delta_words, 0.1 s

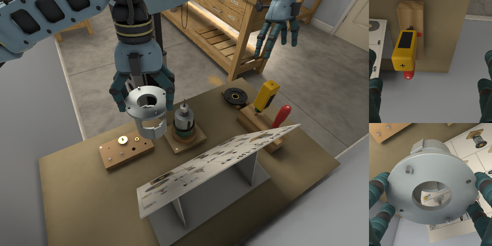R -78 297 284, 1 99 -14, 100 0 5, 83, tips 19 -47 131, 19 52 132, -19 50 132, -19 -49 132. L 301 320 548, 17 95 -25, 83 0 55, 112, tips 19 66 131, 19 -66 131, -19 -66 131, -19 66 131. Base. Camera 1442, 2 80 60, 100 -2 0

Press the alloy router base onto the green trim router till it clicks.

R right 45 up 10 away 55 cw 1 close 15t499534495i500445489m500446488r500551489 L away 1 tipaway 0i500500500 B500500500
